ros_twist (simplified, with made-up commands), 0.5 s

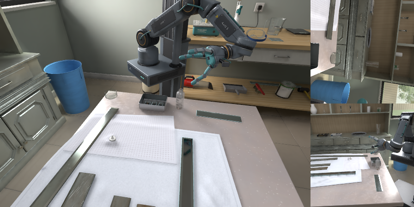R 170 512 264, 91 -34 -22, 1 -53 85, 142, tips 0 -80 147, 70 40 146, -71 41 146. Camera 657 985 546, -45 -67 -59, -83 56 0

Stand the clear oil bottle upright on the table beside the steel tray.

twist: {linear: {x: 0.001, y: 0.002, z: 0.020}, angular: {x: 0.00, y: 0.00, z: 0.00}}
gripper: {position: 0.142}
thumb: {thumb_x: 0.000, thumb_y: 0.000, thumb_z: 0.000}
index: {index_x: 0.000, index_y: 0.000, index_z: 0.000}
middle: {middle_x: 0.000, middle_y: 0.000, middle_z: 0.000}
